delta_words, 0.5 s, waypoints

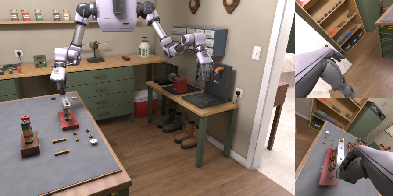R -483 412 1173, 1 100 1, 8 1 -100, 7, tips 15 34 124, 21 53 124, 5 59 125, -11 40 64, -27 38 58. L 312 330 1215, 0 100 0, -21 0 98, 96, tips 15 12 123, 26 -105 124, 5 -106 125, -16 -106 122, -40 -102 103. Base. Camera 584, 0 36 93, 100 0 0

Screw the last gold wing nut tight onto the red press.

R left 3 near 5 cw 59 tipleft 1 close 7t501513496i500494498m500494498r500501494l500500496 L right 0 B500500500
